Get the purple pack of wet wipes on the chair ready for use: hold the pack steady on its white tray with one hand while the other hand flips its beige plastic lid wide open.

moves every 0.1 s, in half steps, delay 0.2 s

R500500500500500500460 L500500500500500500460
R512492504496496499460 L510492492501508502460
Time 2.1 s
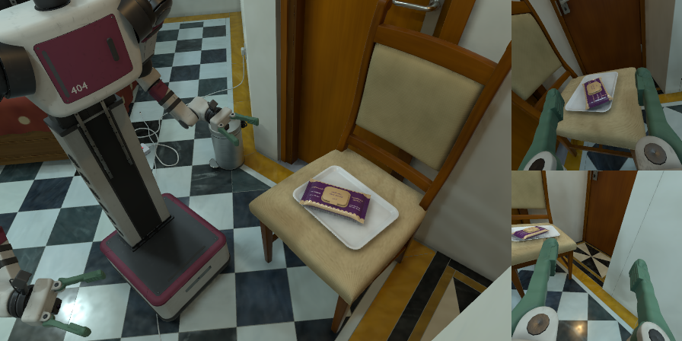C547 R408671320600507500499510401100e332640369 L486682464582507443443504418100e399633497

R534478512487488498460 L523480482502520506460
R560460520477478495500 L542466469503534509500
R582444529470468491460 L555454458504544513460
R593436536465464491460 L562448452505544515460
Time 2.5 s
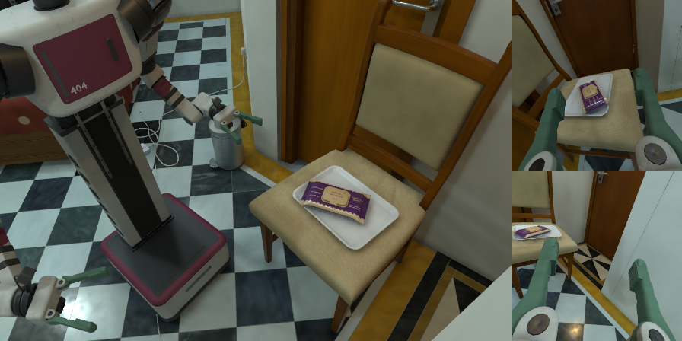C547 R415666323599505509509500400092e335640367 L491678460572511431431502428088e405633504

R592434541463464489460 L563446449506540517460
R590434541463466489460 L562442447508536516468
R588434542463466489460 L562438447508532516500
R586434543462466488460 L561434443508528518500
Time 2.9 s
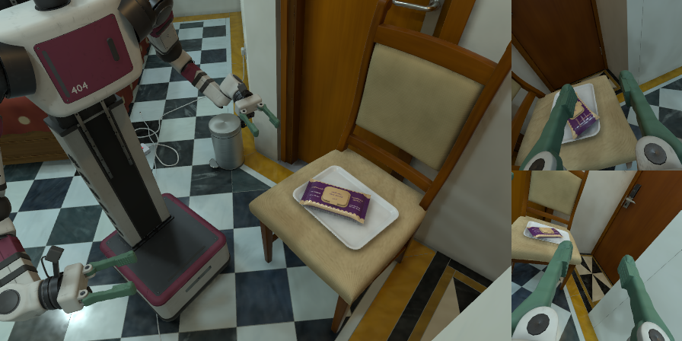C547 R435652332594503533533472410057e347642359 L505666449545523414412496453052e429629516

R588434542460466488460 L560432442510524518500
R588436542461468490461 L559428442511520515500
R586434541461470490500 L557424445513518514500
R586432541459470491500 L556422447517514513500
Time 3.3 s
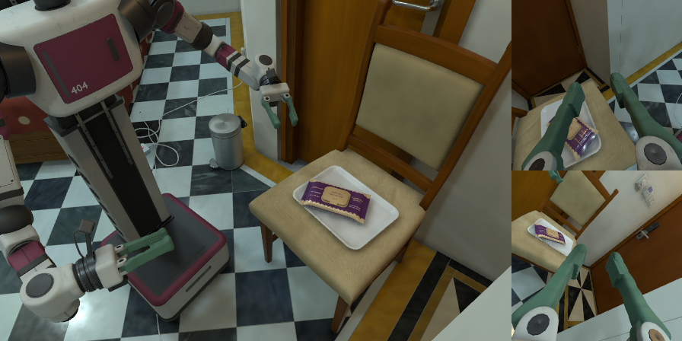C547 R455637341583509554549444434021e366641351 L518650436524534409405487471038e456621518

R587432540459472493500 L555422450521508512500
R587434538459476493500 L552420455523504511500
R585432539458478493500 L552418459524500509500
R583430539458480495500 L550420466525494506500
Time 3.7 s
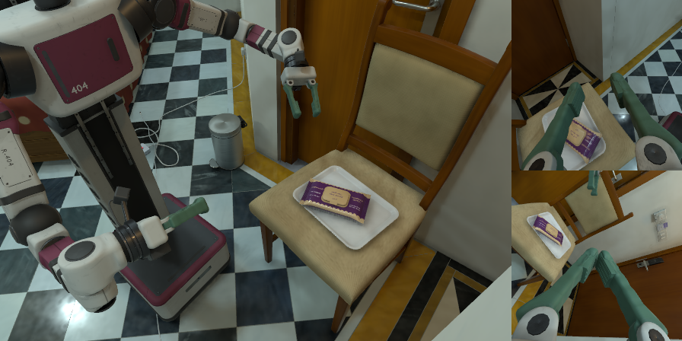C547 R474623350572523566556424466000e389632344 L531633424512550414405482476038e479610511

R583428539458484495500 L550420473527488504500
R581426540458486495500 L549420475530482502500
R578426543456486496500 L549420475530478502500
R576428544454488496500 L544414473532474500500
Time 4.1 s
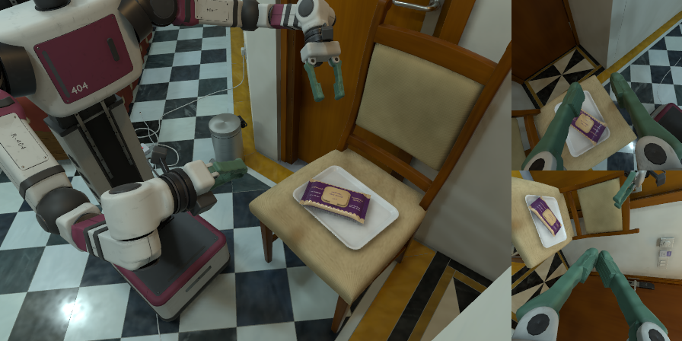C547 R493607359564541565555416499000e411615343 L542615418517567428407485465038e495599498

R575428546453490497500 L534408469533470497500
R562438540457492498500 L522416471528470497500
R542454530467494496500 L506436475520478497500
R522474516482498498500 L499460484512488498500
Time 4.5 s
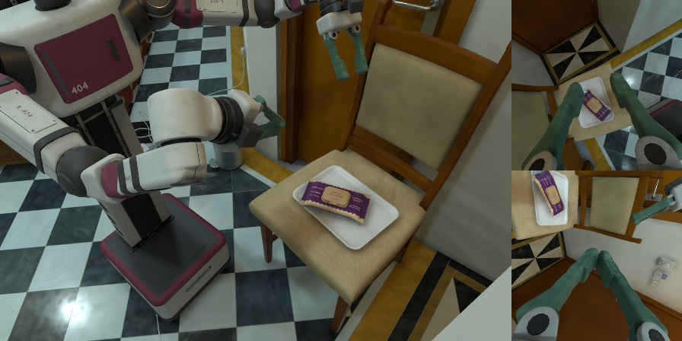C547 R509592369559560553552421532000e428593347 L550597412530581450417496444038e505588477

R508490506493500498500 L497484492
L499498498502498499500
hold
R500500500
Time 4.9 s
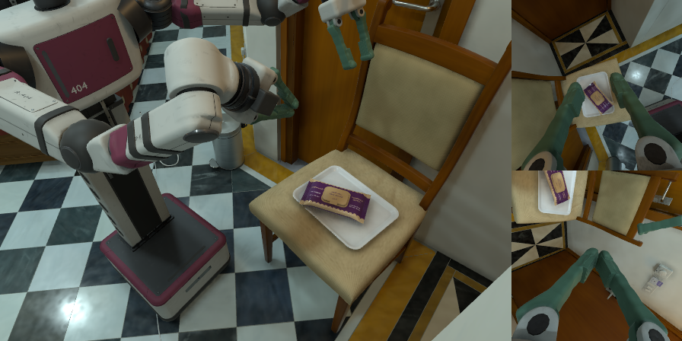C547 R512589371560564549550423540000e430587349 L550592409533584457421500439038e507585470

R500502500 L499502498
R500506500e500506500 L499506498e500506500
R500512500e500512500 L500512500e500514500
R500518500e500520500 L500520500e500520500
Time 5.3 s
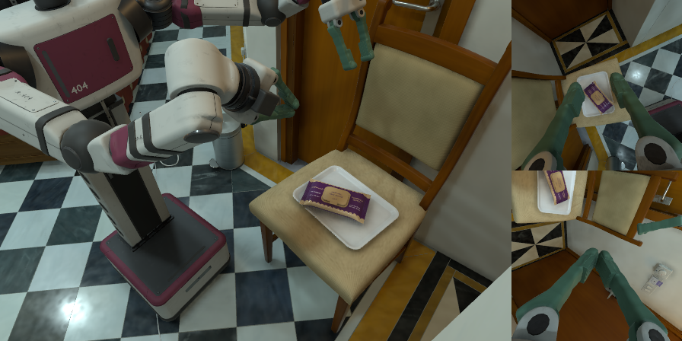C547 R512589371560564549550423540000e430588350 L550592409533584457421500439038e507585470

R500524500e500526500 L500526500e500526500
R500532500e500532500 L500530500e500532500
R497538499e500538500 L498536501e500538500
R498542501e500542500 L498542501e500542500
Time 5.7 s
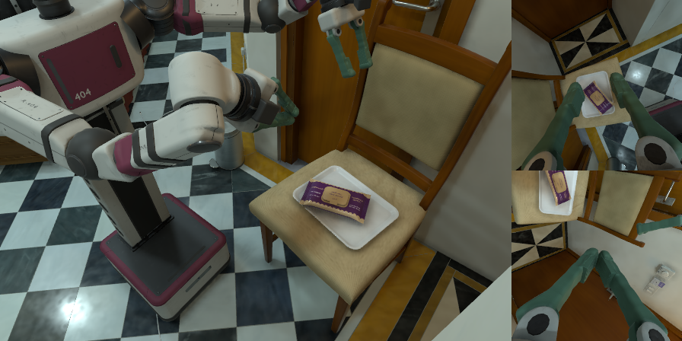C547 R512595371560564549550423540000e430594350 L550598409533584457421500439038e507591470

R500546500e500546500 L500548500e499546503
R500550500e498546501 L500550500e499546503
R500544500e500542500 L500544500e498542501
R500540500e500540500 L500540500e500540500
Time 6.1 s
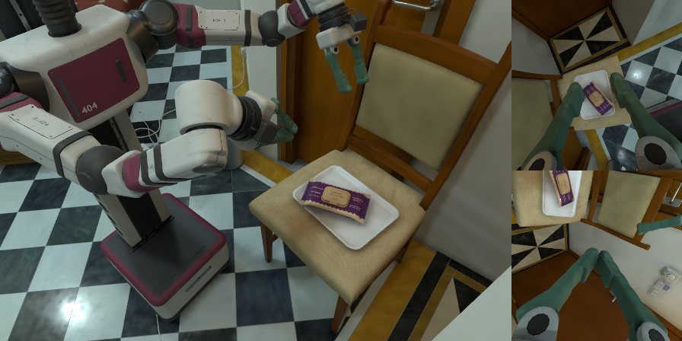C547 R512606371560564549550423540000e430604350 L550609409533584457421500439038e507601471

R500540500e500538500 L500538500e500540500
R500540500e500540500 L500538500e500540500
R498540501e500540500 L500540500e500540500
R498536501e500538500 L498538501e500538500
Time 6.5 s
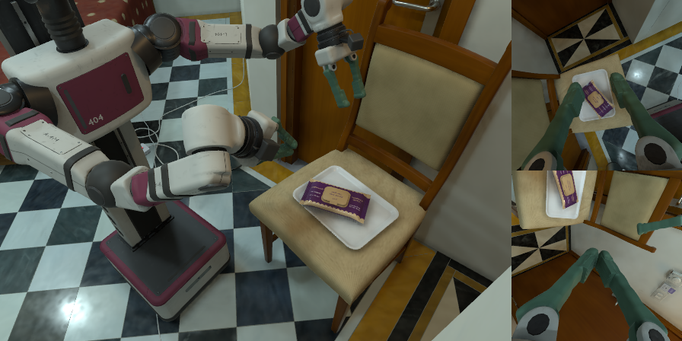C547 R512615371560564549550423540000e430613350 L550618409533584457421500439038e507610471

R499538498e500538500 L497538499e500540500
R499538498e500538500 L500538500e499540498
R500540500e500540500 L500540500e500540500
R500540500e500540500 L500540500e500540500
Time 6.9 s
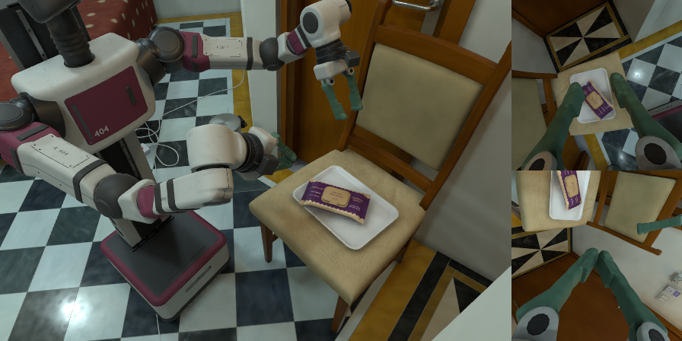C547 R512624371560564549550423540000e430622350 L550627409533584457421500439038e507619471

R500538500e500538500 L500538500e500538500
R500538500e500538500 L500536500e500538500
R498538501e500538500 L498536501e500538500
R498538501e500538500 L498538501e500538500
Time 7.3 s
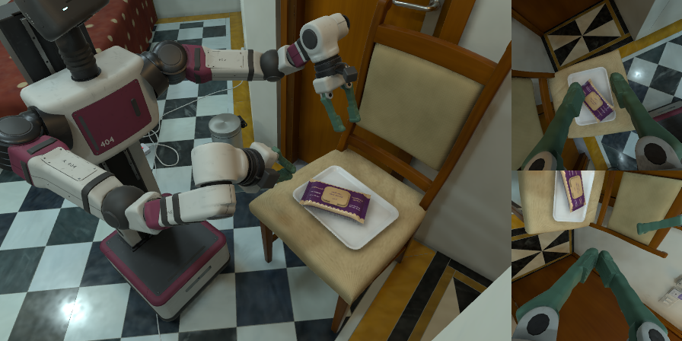C547 R512632371560564549550423540000e430631350 L550635409533584457421500439038e507628471

R500538500e500538500 L500538500e500538500
R500538500e500538500 L500538500e499538498
R500538500e500538500 L500538500e499538498
R500538500e500538500 L500538500e500538500
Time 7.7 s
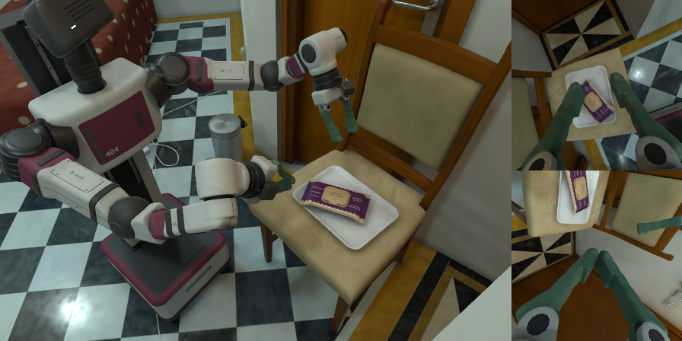C547 R512641371560564549550423540000e430640350 L550644409533584457421500439038e507637471

R500538500e500538500 L500538500e500538500
R500536500e500538500 L500538500e500538500
R498540501e500540500 L500540500e500540500
R498540501e500540500 L500538500e500540500
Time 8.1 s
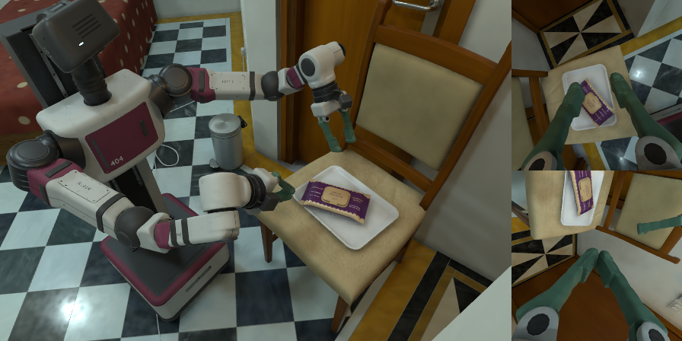C547 R512650371560564549550423540000e430648350 L550653409533584457421500439038e507645471

R500538500e500538500 L497536499e499538498
R500538500e500538500 L498538501e500540500
R500540500e500540500 L500542500e500542500
R500540500e500540500 L500542500e500542500
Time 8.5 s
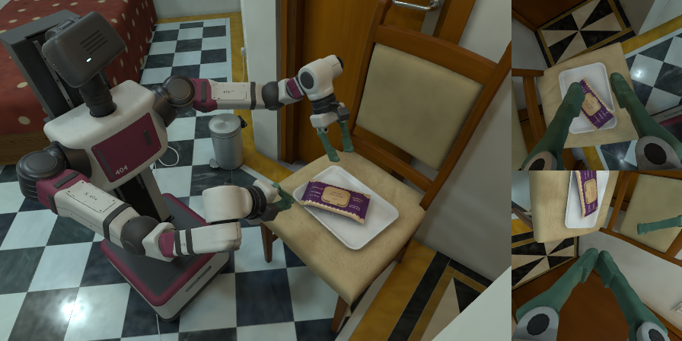C547 R512659371560564549550423540000e430657350 L550661409533584457421500439038e507654471

R500540500e500540500 L500540500e500540500
R499538498e500538500 L500538500e500538500
R500538500e500536500 L500536500e500538500
R500538500e500538500 L500538500e500538500
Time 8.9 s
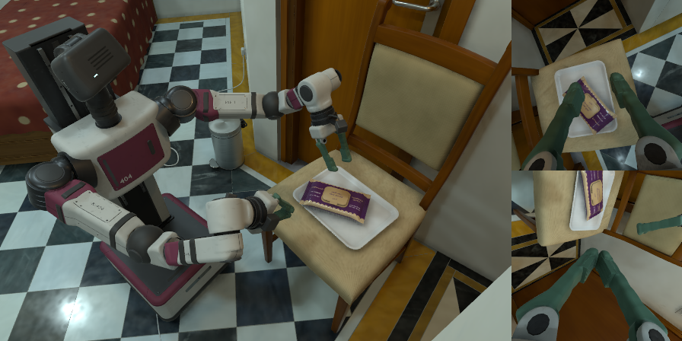C547 R512668371560564549550423540000e430666350 L550670409533584457421500439038e507663471

R498536501e500538500 L500536500e500538500
R498538501e500538500 L498538501e500538500
R500538500e500536500 L498536501e500538500
R500538500e500536500 L500538500e500538500
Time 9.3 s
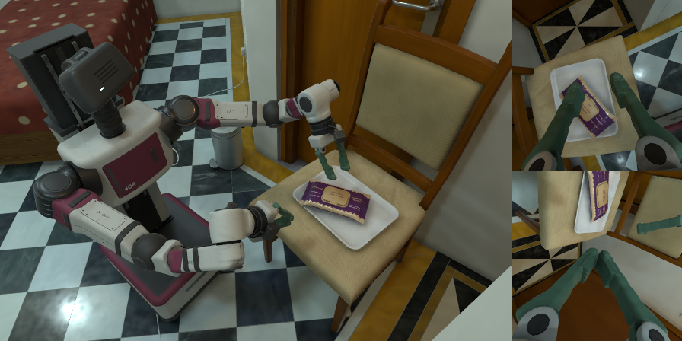C547 R512676371560564549550423540000e430675350 L550679409533584457421500439038e507672471

R500536500e500536500 L500536500e500536500
R500534500e500534500 L500534500e499536498
R500530500e502532499 L500530500e501534497
R500524500e501528497 L500526500e501530496
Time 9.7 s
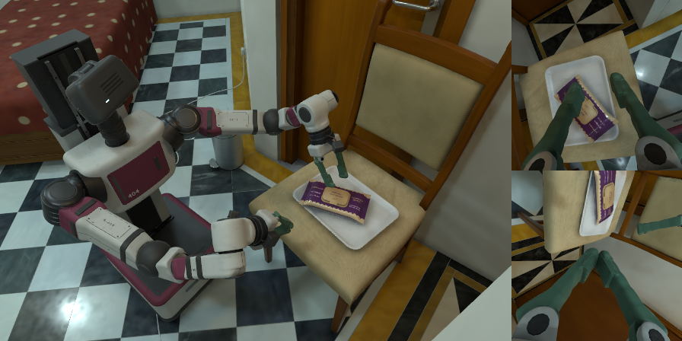C547 R512684371560564549550423540000e430683350 L550687409533584457421500439038e507680471

R498518501e502520499 L500518500e501522497
R498512501 L498510501
L498504501
hold
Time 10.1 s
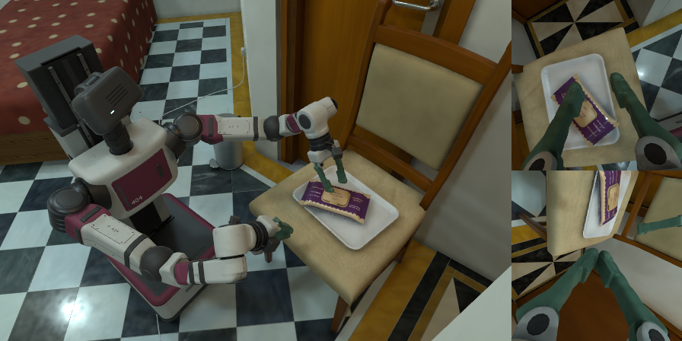C547 R512688371560564549550423540000e430687349 L550691409533584457421500439038e507685470

hold
hold
R500506500e500506500 L500506500e499508498
R500518500e500518500 L500518500e499520498
R500532500e500532500 L500532500e500532500
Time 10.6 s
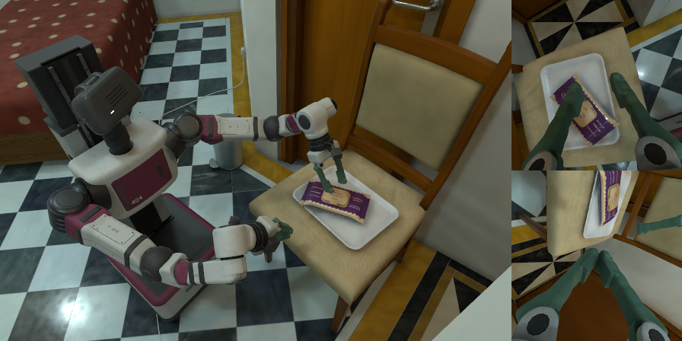C547 R512689371560564549550423540000e430688349 L550692409533584457421500439038e507685470

R500544500e500542500 L500544500e498542501
R500552500e498550501 L500554500e499550503
R500550500e498548501 L499550498e499548503
R500542500e500542500 L499542498e500542500
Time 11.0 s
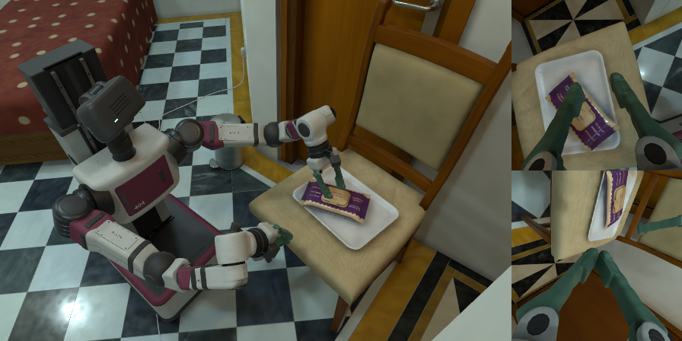C547 R512699371560564549550423540000e430697350 L550702409533584457421500439038e507694471

R499538498e500538500 L500538500e500540500
R499538498e500538500 L500538500e500538500
R500536500e500536500 L500536500e500536500
R498538501e500538500 L500536500e500538500
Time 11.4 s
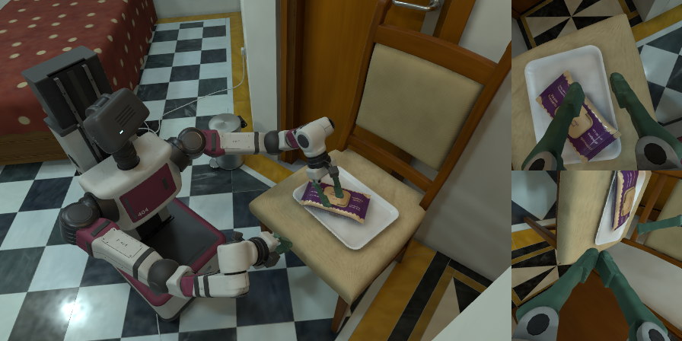C547 R512708371560564549550423540000e430706350 L550711409533584457421500439038e507703471

R500538500e500538500 L500538500e500538500
R500538500e500536500 L500536500e500538500
R500532500e502532499 L498532501e502534499
R500520500e502524499 L498520501e501526497
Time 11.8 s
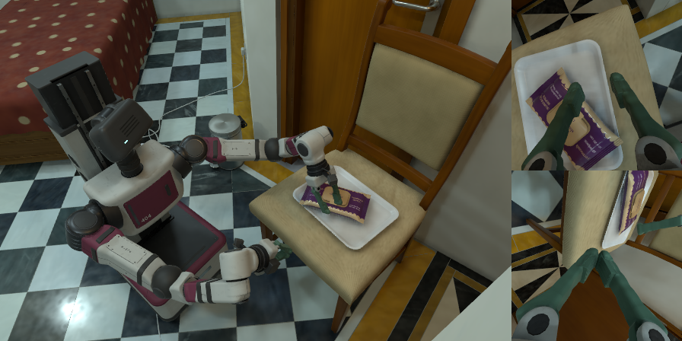C547 R512716371560564549550423540000e430715350 L550719409533584457421500439038e507712471

hold
L500500500
hold
hold
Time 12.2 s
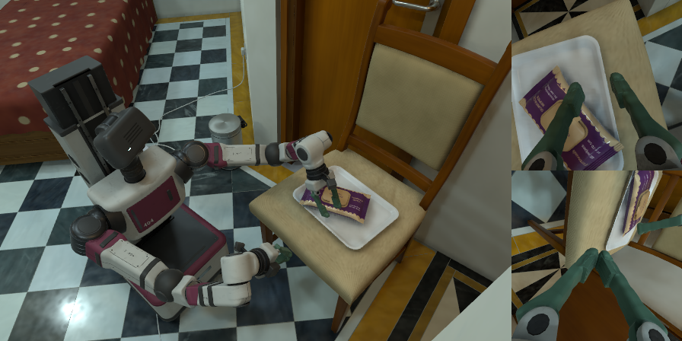C547 R512719371560564549550423540000e430717349 L550721409533584457421500439038e507715470

hold
E501496
E507476
E516446
E523420
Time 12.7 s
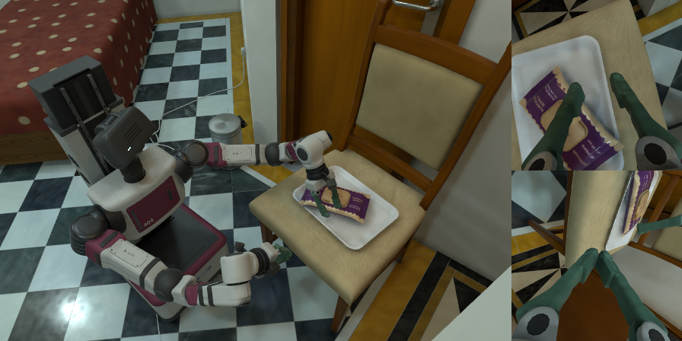C547 R512719371560564549550423540000e430717349 L550722409533584457421500439038e507715470

E526411
E522424
hold
hold
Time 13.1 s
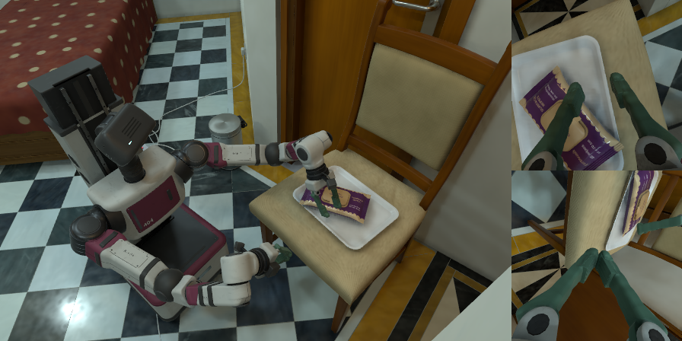C547 R512719371560564549550423540000e430717349 L550722409533584457421500439038e507715470

hold
hold
hold
hold
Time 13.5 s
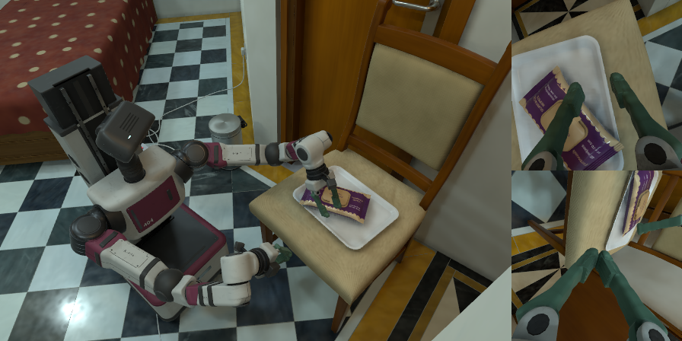C547 R512719371560564549550423540000e430717349 L550722409533584457421500439038e507715470

hold
L500524498
L499550496
L499566494
L497568495
L500560498
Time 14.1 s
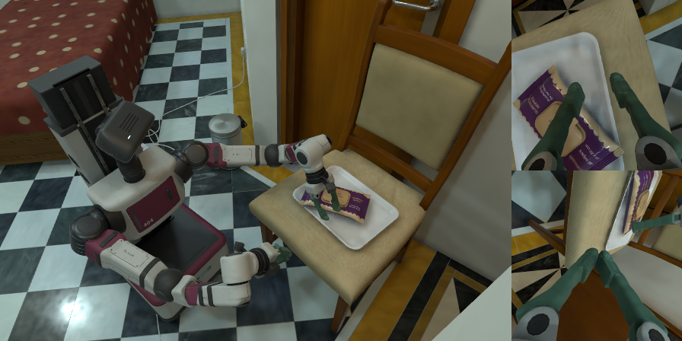C547 R512719371560564549550423540000e430717349 L550729409533584457421500439038e506721472

L500548498
L498534498
L498522500
L500512502
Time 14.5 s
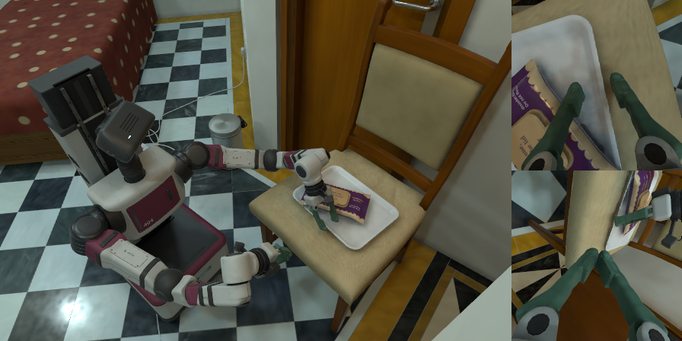C547 R512719371560564549550423540000e430717349 L549741408533584457421500439038e504728474

hold
hold
L500502500500500500462
hold
hold
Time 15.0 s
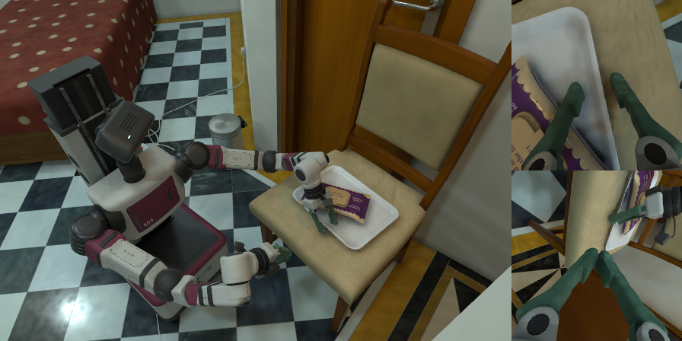C547 R512719371560564549550423540000e430717349 L549743408533584457421500439038e503728474

hold
hold
hold
hold
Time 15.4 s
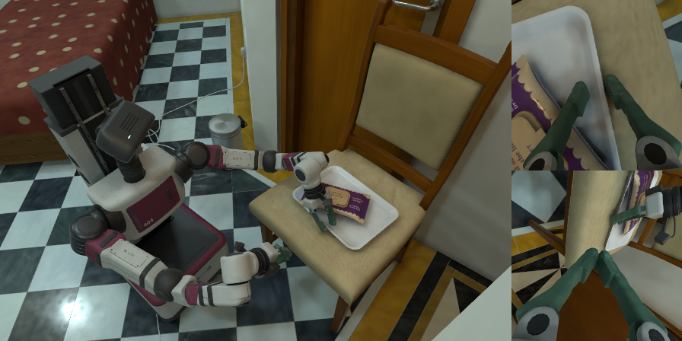C547 R512719371560564549550423540000e430717349 L549744408533584457421500439016e503729474

hold
hold
hold
L500500500498500502500
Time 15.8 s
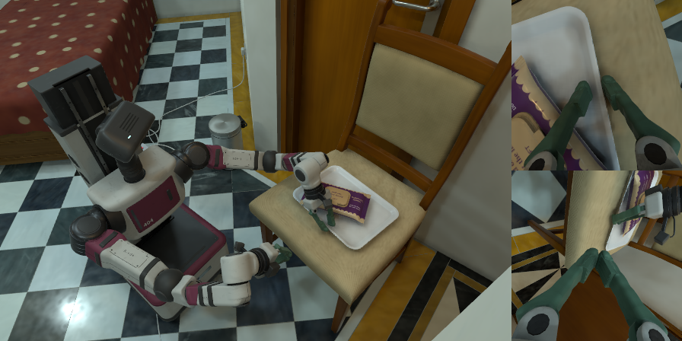C547 R512719371560564549550423540000e430717349 L549744408534584457420501440015e503729474

hold
hold
L499500486
L498500470
L495500446
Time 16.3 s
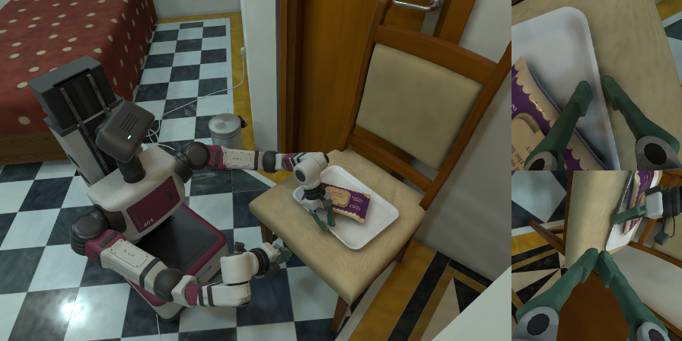C547 R512719371560564549550423540000e430717349 L549744408534584458420502440015e503729473

L496500427
L495502415
R500500500 L494502409
L494502407
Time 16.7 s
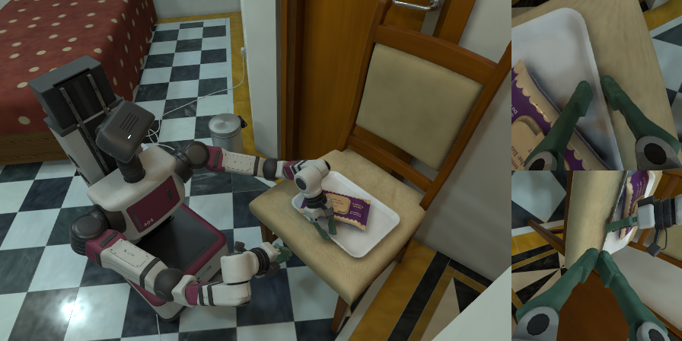C547 R512719371560564549550423540000e430717349 L549744395534584459421502439014e504730458

R500502500 L494502407
L493502416
L496502427
L498502447
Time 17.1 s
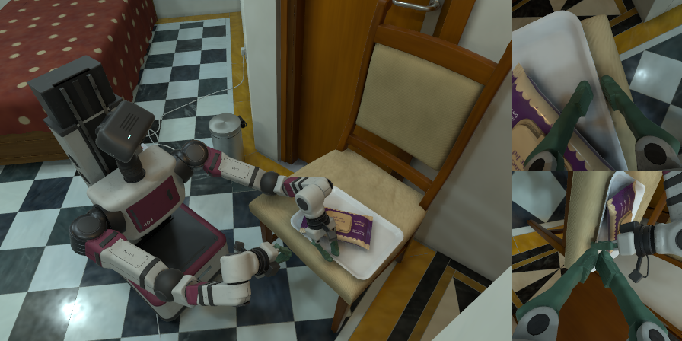C547 R512719371560564549550423540000e430718349 L548743375534584458421502439014e501727440

R500500500 L497502466496500503524
L499502484
hold
hold
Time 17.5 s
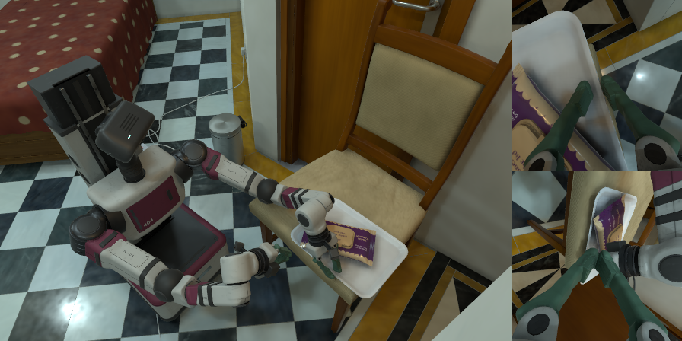C547 R512719371560564549550423540000e430718349 L547743365534585459421502439013e500724433

hold
hold
hold
hold
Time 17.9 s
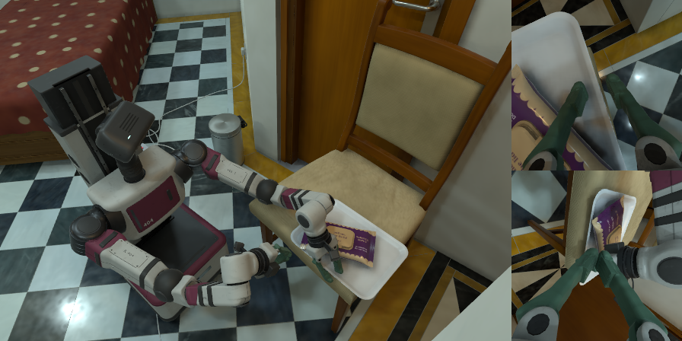C547 R512719371560564549550423540000e430718349 L547743365533584457421500439036e500724434

L502500502
L502484502500500500500
L502462502
L500442500
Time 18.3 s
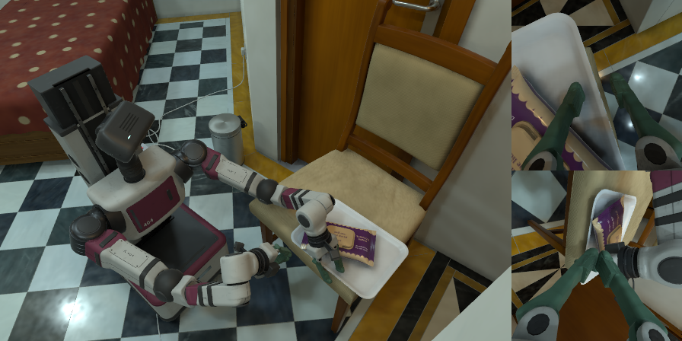C547 R512719371560564549550423540000e430718349 L547742365533584457421500439038e500723434

R503498504 L501434504500498500540
R520500518501504496500 L507444527500486502540
R540500535500508492500 L513456555503472504540
R547502544500510490500 L516462568503466504540
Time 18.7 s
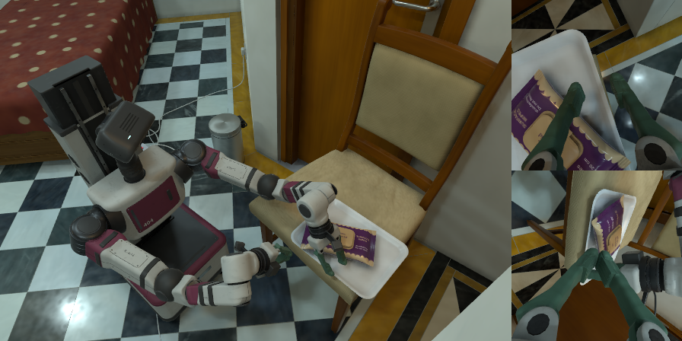C547 R514719373561563548549422539000e431718351 L548729368534584459423500436038e502715433

R550500545500510488500 L516460572503462504540
R550500547500512488500 L517460574505462503540
R548500546502512487500 L516462570504462501534
R536500536500508488500 L511470557502468502500
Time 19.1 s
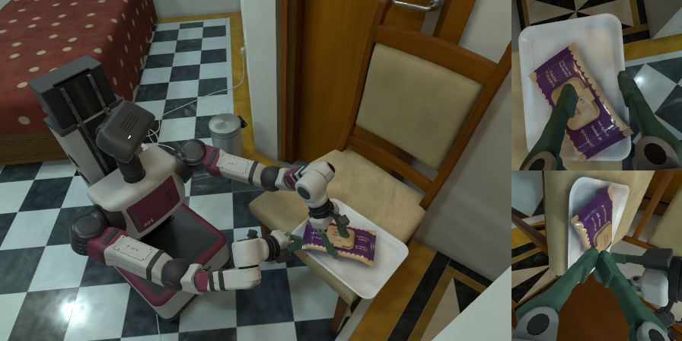C547 R525719383569558543546418535000e435717359 L552720383542586471444500417067e505711440

R523500524500506492500 L507480537502480502500
R513500512501504496500 L504490520502490500500
L501496506500496500500
L500500500
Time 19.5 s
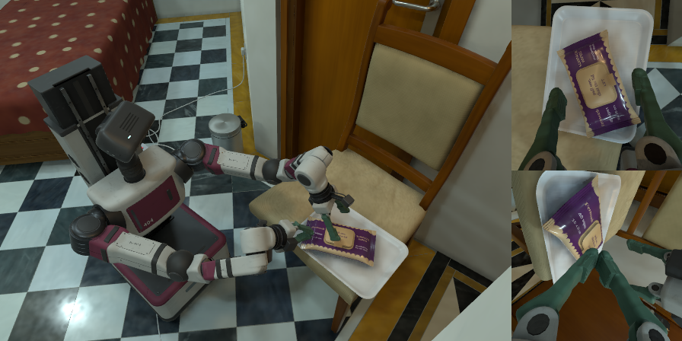C547 R531719389575553540542416533000e436717364 L553716392546587479459500409092e506708443

hold
R502502500 L500504500
R511516504500500498500 L506516499499496496500
R522534508501500496500 L512530498498490490500
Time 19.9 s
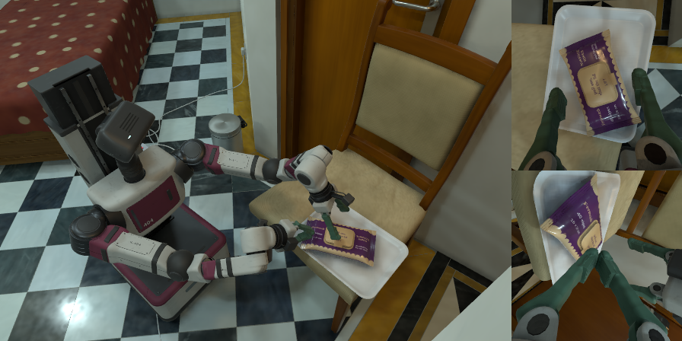C547 R531720389575553540542415533000e436717364 L554716392546587479459500409092e506708443

R528548509 L514548497496488489500
R528550509502500498500 L513558495496488489500
R522544508501500496500 L512554498496490491500
R513536506 L508546498496494493500
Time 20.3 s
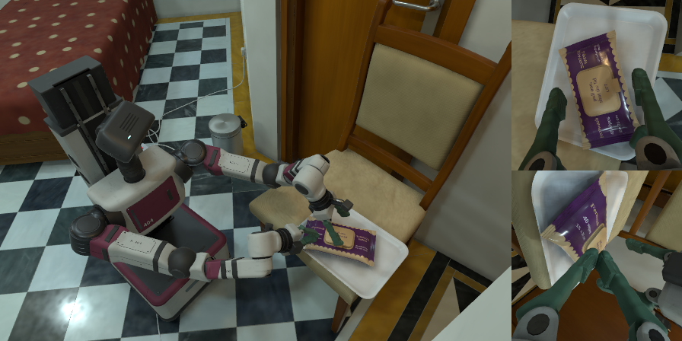C547 R536729391576551541541414532000e437717367 L556726392554582481467500406092e505718444

R507526503 L504534499
R504516499 L502526500
L500518500
L500514500
